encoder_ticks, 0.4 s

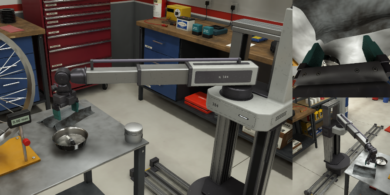R joints 34 210 210 0 -90 44, 728 -462 68, 0 1 -100, -98 -20 0, 94. Torso joints 581. Base. Camera 1321 762 775, -60 -67 -43, -75 66 3
2438,210,210,2051,1021,2547,94,581,0,0,2048

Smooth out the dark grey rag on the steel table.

2494,218,218,2048,1025,2421,94,581,0,0,2048
